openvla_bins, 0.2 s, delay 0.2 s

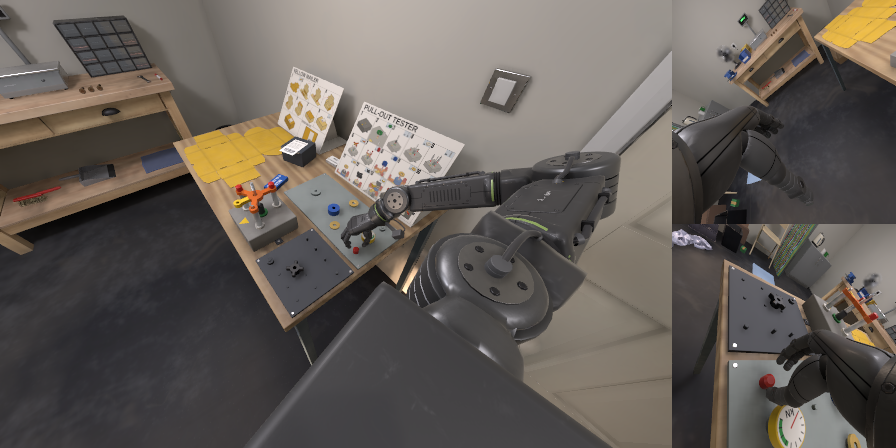R 63 61 683, 0 66 75, -100 -3 2, 32, tips 13 17 105, 20 61 105, 6 62 105, -8 34 55, -18 33 50. L -469 113 236, 0 66 75, 74 50 -44, 81, tips 13 10 103, 18 -89 104, 3 -90 105, -11 -90 102, -24 -88 86. Base. Head -48 49. Camera 594, 0 -66 -75

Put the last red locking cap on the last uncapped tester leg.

128 132 133 128 128 128 68 128 131 128 128 126 128 128 125 128 128 128 128 128 128 128 128 128 128 128 128 128 255 128 128 128 128 128 128 128 128 128 128 128 128 128 128 128 128 128 128 128 128
